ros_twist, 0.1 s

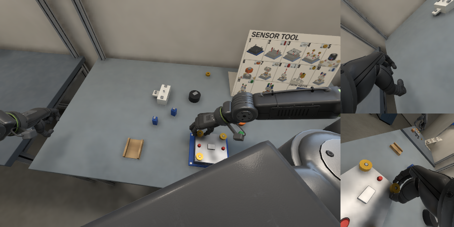R 291 -232 63, -1 -1 -100, 50 87 -1, 25, tips 12 21 105, 20 58 106, 5 59 105, -8 36 47, -18 35 43. L 491 256 132, 0 0 -100, -92 40 0, 20, tips 14 -17 90, 14 -62 92, 5 -36 62, -9 -34 55, -18 -32 50. Base. Head -23 57. Camera 116 -27 582, 50 -21 -84, -39 -92 0

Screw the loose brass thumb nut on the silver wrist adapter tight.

right_twist: {linear: {x: 0.004, y: 0.004, z: -0.001}, angular: {x: 0.02, y: -0.01, z: 1.77}}
right_gripper: {position: 0.035}
right_thumb: {thumb_x: 0.000, thumb_y: 0.000, thumb_z: 0.000}
right_index: {index_x: 0.000, index_y: 0.000, index_z: 0.000}
right_middle: {middle_x: 0.000, middle_y: 0.000, middle_z: 0.000}
right_ring: {ring_x: 0.000, ring_y: -0.005, ring_z: 0.011}
right_little: {little_x: 0.000, little_y: -0.006, little_z: 0.016}
left_twist: {linear: {x: 0.000, y: 0.000, z: 0.000}, angular: {x: 0.00, y: 0.00, z: 0.00}}
left_gripper: {position: 0.020}
left_thumb: {thumb_x: 0.000, thumb_y: 0.000, thumb_z: 0.000}
left_index: {index_x: 0.000, index_y: 0.000, index_z: 0.000}
left_middle: {middle_x: 0.000, middle_y: 0.000, middle_z: 0.000}
left_ring: {ring_x: 0.000, ring_y: 0.000, ring_z: 0.000}
left_little: {little_x: 0.000, little_y: 0.000, little_z: 0.000}
cmd_vel: {linear: {x: 0.000, y: 0.000}, angular: {z: 0.00}}
head: {pan: 0.00, tilt: 0.00}
